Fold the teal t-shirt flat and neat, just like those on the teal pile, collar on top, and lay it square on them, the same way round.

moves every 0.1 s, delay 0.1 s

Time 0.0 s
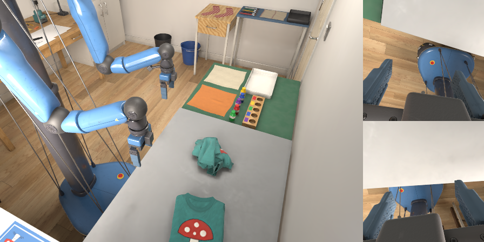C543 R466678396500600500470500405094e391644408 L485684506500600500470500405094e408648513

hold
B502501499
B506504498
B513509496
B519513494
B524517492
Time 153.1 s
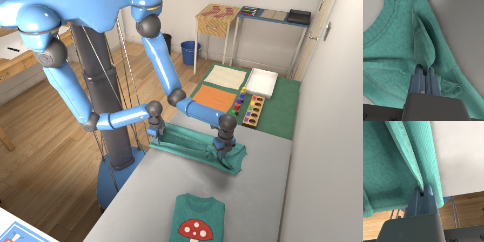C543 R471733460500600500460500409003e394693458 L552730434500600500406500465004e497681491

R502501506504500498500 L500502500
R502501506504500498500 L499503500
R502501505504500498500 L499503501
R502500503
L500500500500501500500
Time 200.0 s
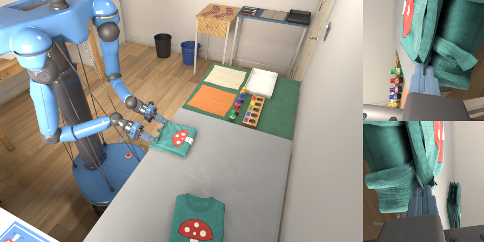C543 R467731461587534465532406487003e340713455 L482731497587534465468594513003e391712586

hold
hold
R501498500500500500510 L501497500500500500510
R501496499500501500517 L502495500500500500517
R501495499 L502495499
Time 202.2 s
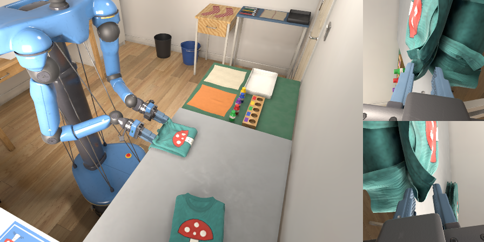C543 R467727461587533465531406488030e341713455 L482728497588533465470594512030e391712586

R488496506498500495516 L487496505498500495516
R487496506498500495500 L486497506498500494500
R487497505498500494504 L487497506497500494503
R487498505498500493500 L487498506497500494500
R486498506497500493503 L486498506497500493504
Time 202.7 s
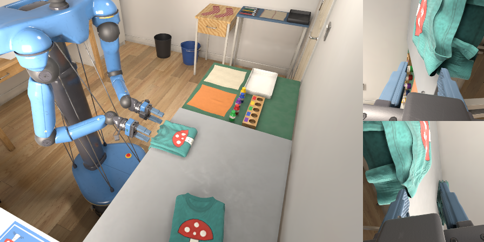C543 R460726464590522464521403491050e336712450 L475726500590522463479598508049e391709594

R486498506497500493500 L486498506498500493500
R487499506497500494500 L487498506498500494500
R490499505498500495500 L489498505498500495500
R493499503498500496500 L492499504498500496500
R496499501
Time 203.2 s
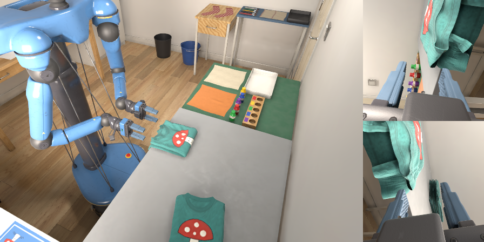C543 R453725467592510463509400496053e334710443 L468725503592510463491599504053e395707601

R499499500500500499503 L499500500500500499503
hold
hold
hold
hold
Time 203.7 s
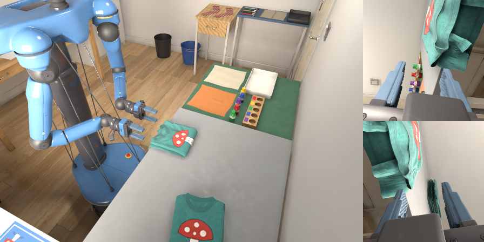C543 R453725467592508463507400497056e334709443 L467725503592508463492600503056e396706602

hold
R501502500501500503500 L502501500501500503500
R502504500502501507509 L504504500502500506509
R504506499504501509500 L505506500504500509500
R506508499505501511506 L506508499505501512506
R507509498505501513500 L507509498506501513500
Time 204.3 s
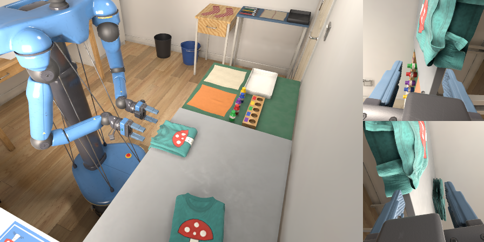C543 R454726467591518463516402493065e335710444 L469726503591518463484598507065e394706601

R507510498506501513506 L508509498506501513505
R508510497506501513500 L509509497505501513500
R509510496505501513503 L510510496505501512504
R511510495505500513500 L512511495505501512500
R512512495506500512500 L513512494505500513500
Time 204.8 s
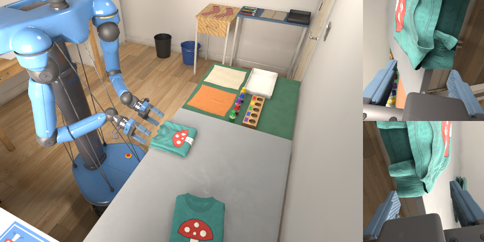C543 R458732466583543464539410483080e339712451 L474732502583543465461590517080e389709594

R511512496505500510500 L510512495505500511500
R507512497504500509500 L506512497504501509500
R503511498503500506500 L503512498503500506500
R501511499501500504503 L501511499502500504503
R501510500 L500510500
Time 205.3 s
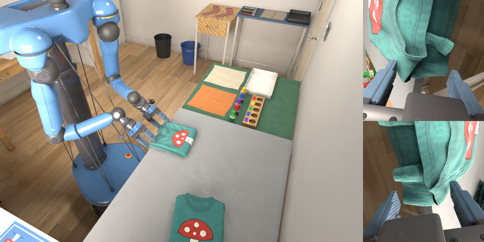C543 R463738464573560468555420476080e345714457 L478738499573560468445580524080e390712583

R500508500 L500508501
R500506500 L500507500
R500506500 L500506500500500500503
R500504500 L500504500
R500502500
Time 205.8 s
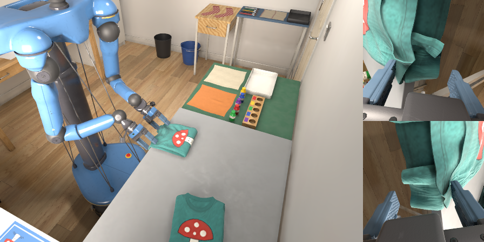C543 R463743464572561468556421476083e345714457 L478743499572561468444579524083e390712583

hold
hold
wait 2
R499501500 L499501501
R497501501 L498501501
R496501502 L496501502
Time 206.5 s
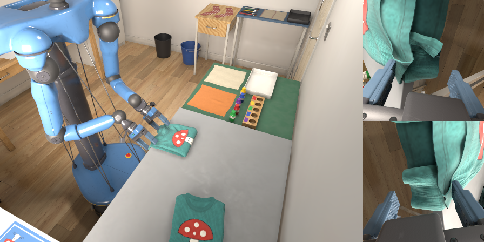C543 R463743464573561468556421476083e345714457 L478743499572561468444579524084e390712583

R495501502 L495501503
R494501502 L494501503
R493501502 L494501503
R494501502 L494501503
R494501502 L494501502
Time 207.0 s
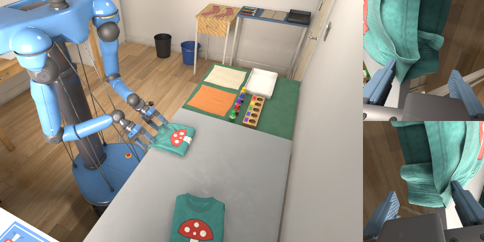C543 R461743465573561468556421476083e343714456 L476743501572561468444579524083e389712586

R495501502 L495501502
R497501502
L499500501
hold
hold
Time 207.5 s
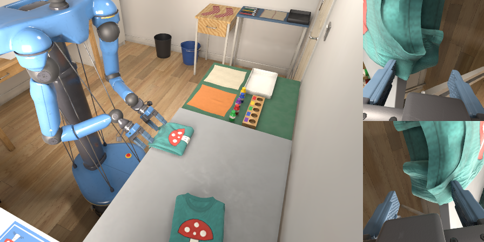C543 R459743466573561468556421476083e342714455 L474743501572561468444579524083e389711587

hold
hold
hold
hold
hold
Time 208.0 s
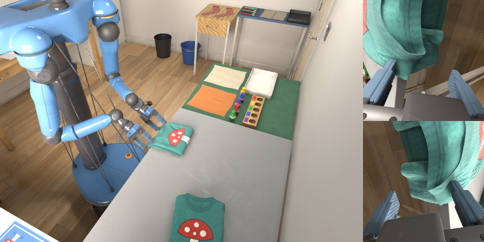C543 R459743466572561468556421476083e342714455 L474743501572562468444579524083e389711588

hold
hold
hold
hold
hold
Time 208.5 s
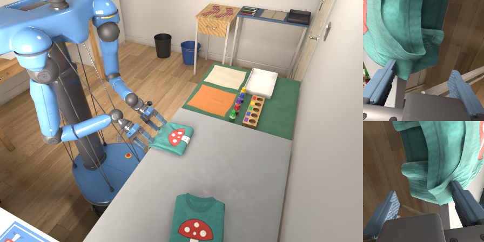C543 R459743466572561468556421476083e342714455 L474743501572562468444579524083e389711588

hold
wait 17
R500498499499500497497 L501498500499499497497
R500496498498500494500 L502496500497499493495
R501494497496500490496 L502493500495500490500
R502492497494500487500 L503491500494500487500
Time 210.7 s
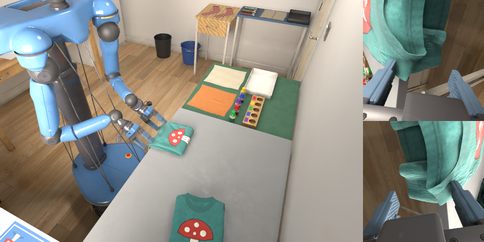C543 R459743465575557467553418477083e341713454 L474743502576557468447582522083e389710589

R502491498493500486500 L503492500494500485500
R502492498494500485493 L503492499494500485494
R503493498494500485500 L504493499494500486500
R503494498493500486496 L505494499494500486496
R503495499493500486500 L505495498494500485500
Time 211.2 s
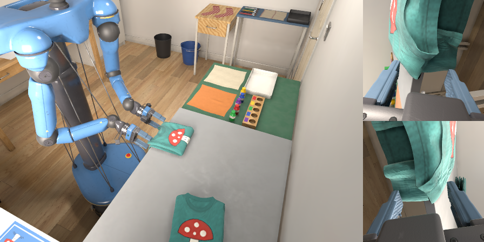C543 R460738464587531462528405487072e338712451 L476738501587531463471595512072e389709594

R504495499494500486495 L504494498493500486495
R503494499495500487500 L503494498494500488500
R502493499496500490493 L502494499496500490493
R501492500498500495500 L501492500498500494500
R500491500499500498491 L500490500499500498491
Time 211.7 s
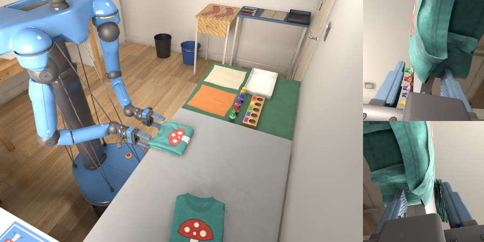C543 R462735463592505460505400498056e339712451 L478735500592506461495600502056e390710592

R499490500 L499490500
R499491500500500500493 L499490500500500500492
R500492500 L500492500
R501493499500500501496 L501493500500500501497
R502494499501500502500 L502494500501500502500
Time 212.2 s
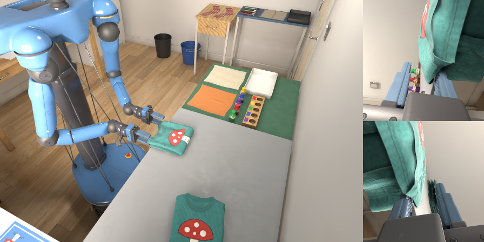C543 R461730464592503460503400499040e338712450 L478730500592504461497600501039e389709593

R503495499501500503497 L503495499501500502497
R504497498501500503500 L504498498501500503500
R505499498501500503500 L505499497501500503500
R505500498501500502500 L504499498501500502500
R504500498501500501500 L503500499501500502500
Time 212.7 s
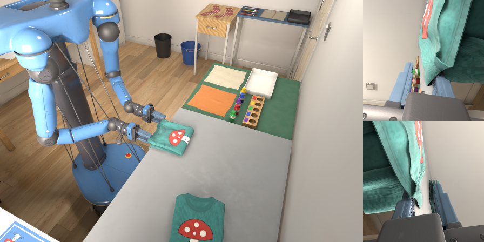C543 R463728463591509461508400497033e338712451 L480728500592509461492600503033e389709592

L502500499
hold
hold
L500500500
R500500500500500501467 L500500500500500500467
hold
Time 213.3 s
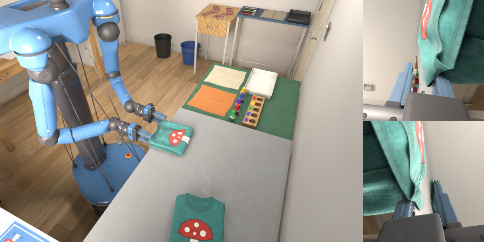C543 R464728462591510461509401496033e339712452 L481728499591511461490599504033e389710591

hold
hold
hold
hold
hold
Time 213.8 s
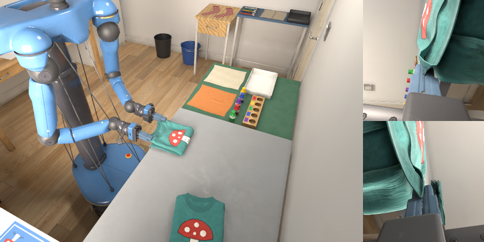C543 R464728462591511461510401496006e339712452 L481728499591511461490599504004e389710591

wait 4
R502495499501500501500 L502495499501500501500
R505489498502500503500 L505489498502500503500
R508484496502500505500 L509483497502500505500
R510480495503500506500 L511480496502500506500
R512478495503500507500 L512478496503500507500
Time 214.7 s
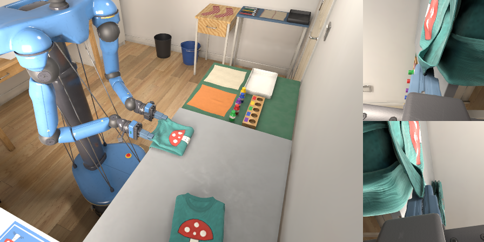C543 R466724461591516461514401494006e339713453 L483724498591515461486599506004e388710589

R513478495503501507500 L512478495504500507500
R513479495503501507500 L513479494504500507500
R514479495503500507500 L514480494503500507500
R515480494503500507500 L515480494503500508500
R515481493503500507500 L515480494503500507500
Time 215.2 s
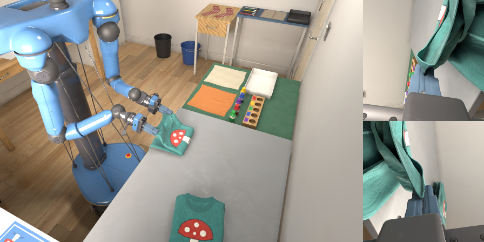C543 R474712458587530462527405488006e348715459 L490712496588530462473595512004e391713579

R515481494503499507500 L515482493503500507500
R516481494503500507500 L516483493503500507500
R518483492503500507500 L517483493503500507500
R519484492503500506500 L519483493503500506500
R519484492502500506500 L520484492503500506500
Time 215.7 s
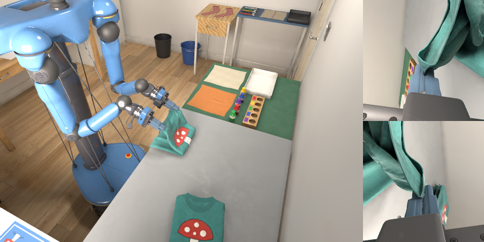C543 R483702455583544464540410483006e366716463 L499702492583543464460590517004e403716564

R519485492502500506500 L520486491503500506500
R520487491503500506500 L520487492503500506500
R521489491503500506500 L521489492503500506500
R522490491502501506500 L522490491502500506500
R522491491502501505500 L522491491502500506500
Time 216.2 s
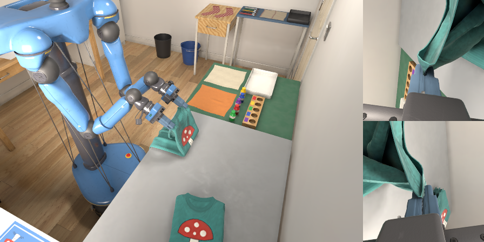C543 R494695450577555467550416479006e387713465 L511695487577554467450584522004e420714548

R522493491503500505500 L523492491503500505500
R522494491503500505500 L522494491503500505500
R519495492502500504500 L518496493502499504500
R513497495501500503500 L513497494501500503500
R506499497 L506498497500500502500
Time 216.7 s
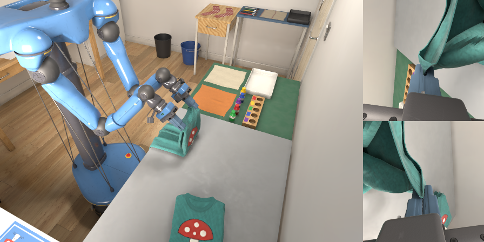C543 R506691445571563469558423475006e404706463 L523691482571563470442578525004e435708538

hold
hold
R499499501
hold
hold
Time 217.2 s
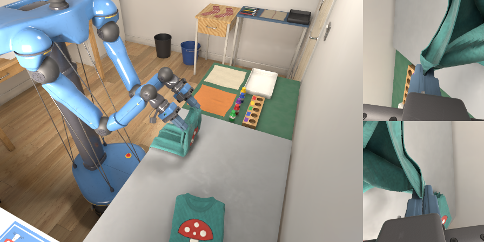C543 R508691444570564469559423474006e406705463 L524691482570564470441577525004e437707536

hold
hold
hold
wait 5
R504500498501500501500 L504500498501500501500
R510500496501500502500 L510500496501500502500
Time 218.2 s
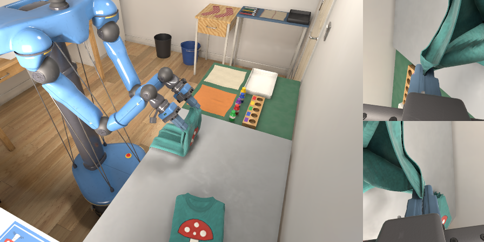C543 R508691445570564469559423474006e406705463 L524691482570564470441576525004e437707536

R515501494501500504500 L515500494501500503500
R519501492502500504500 L519502493502500505500
R520501491502500504500 L520501492502500505500
R519501492502500505500 L519501492502500504500
R519501492502500505500 L519501492502500504500
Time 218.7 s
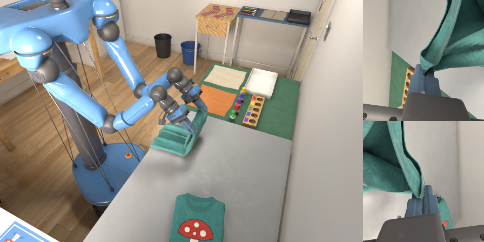C543 R518692441565570471565429472006e415699461 L534691478565570472435571528004e445701532

R519501492502500504500 L519501492502500505500
R519502492502499504500 L519501492502500505500
R520502492502499504500 L520502492502500504500
R520503492502500503500 L520504492501500503500
R519504492501501503500 L519504492501500503500
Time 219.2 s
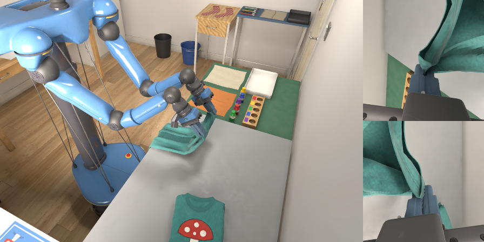C543 R529693436559577475571436470006e425690457 L545693473559577475430564530004e455693527

R518505492501500503500 L519505493501500503500
R518505493502500503500 L518505493501500504500
R515505494502500503500 L514505494501500503500
R510503496 L510503495501500502500
R504501498 L505502498
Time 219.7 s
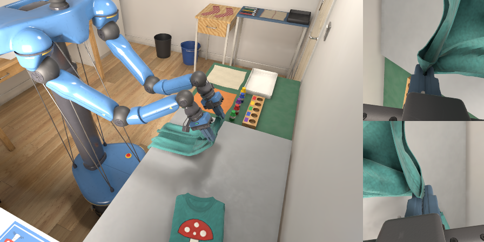C543 R539696432554581477574441468006e434681455 L555696470554581477426559531004e463684523

R501500499500500500500
hold
L499499500
hold
hold
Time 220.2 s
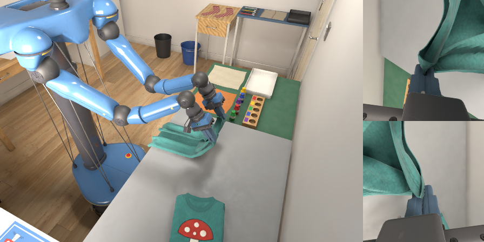C543 R539696432554581477574441468006e434680454 L556696469554581477425559532004e464683523

hold
hold
hold
hold
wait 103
R495497502 L496497502500500499500
